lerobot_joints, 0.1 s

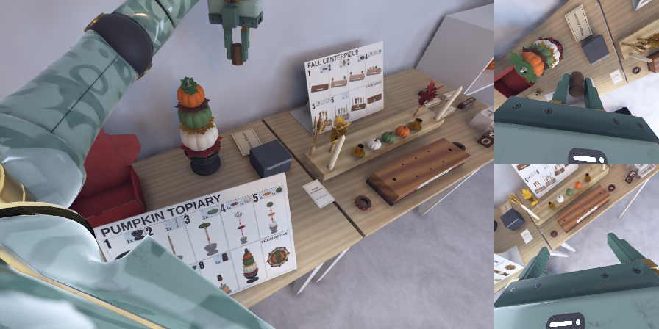R joints 89 61 -76 84 -104 72 -34, 599 -347 1208, 53 36 -76, 57 -82 0, 110. L joints 87 37 -54 55 125 -146 -94, 578 379 1209, 2 0 -100, 27 -96 1, 28. Torso joints 443. Base. Head 33 50. Camera 101 41 1476, 54 35 -77, 54 -84 0
{"right_j1.pos": 89.1, "right_j2.pos": 61.4, "right_j3.pos": -76.2, "right_j4.pos": 84.0, "right_j5.pos": -103.9, "right_j6.pos": 71.6, "right_j7.pos": -33.9, "right_grip.pos": 100, "left_j1.pos": 87.5, "left_j2.pos": 36.7, "left_j3.pos": -54.3, "left_j4.pos": 54.6, "left_j5.pos": 125.1, "left_j6.pos": -146.4, "left_j7.pos": -93.6, "left_grip.pos": 25, "t1.pos": 443.3, "forward.pos": 0.0, "left.pos": 0.0, "turn_left.pos": 0.0, "pan.pos": 33.0, "tilt.pos": 49.9}

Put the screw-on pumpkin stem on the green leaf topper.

{"right_j1.pos": 89.1, "right_j2.pos": 61.4, "right_j3.pos": -76.2, "right_j4.pos": 84.1, "right_j5.pos": -103.9, "right_j6.pos": 71.6, "right_j7.pos": -33.9, "right_grip.pos": 100, "left_j1.pos": 87.2, "left_j2.pos": 45.4, "left_j3.pos": -59.3, "left_j4.pos": 64.4, "left_j5.pos": 131.3, "left_j6.pos": -144.4, "left_j7.pos": -89.4, "left_grip.pos": 16, "t1.pos": 443.3, "forward.pos": -0.1, "left.pos": 0.1, "turn_left.pos": 0.0, "pan.pos": 32.9, "tilt.pos": 49.9}
